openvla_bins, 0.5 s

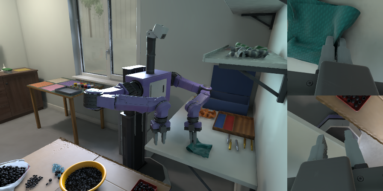R 84 247 935, -1 94 33, -96 7 -26, 33. L 304 284 1069, 3 100 5, -87 0 50, 8. Base. Camera 651, 2 -94 -33

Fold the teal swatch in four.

128 128 128 128 128 128 89 163 67 133 129 87 111 13 128 128 128
